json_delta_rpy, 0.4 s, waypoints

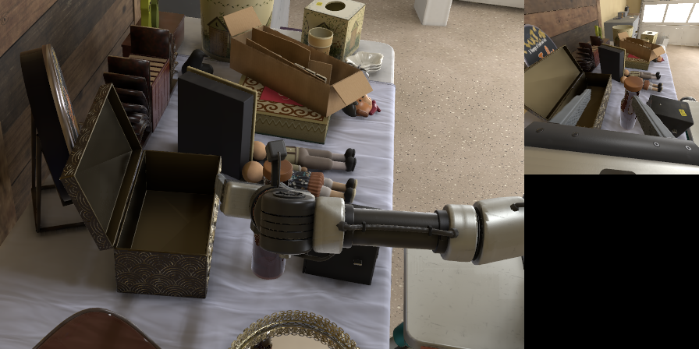R 583 168 262, 29 -84 -46, -96 -24 -17, 92. Camera 463 1120 988, 9 -80 -59, -99 -16 7

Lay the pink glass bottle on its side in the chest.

{"arm": {"position": {"x": -44.6, "y": -16.2, "z": -83.7}, "rotation": {"roll": -17.0, "pitch": 4.7, "yaw": -6.6}}}
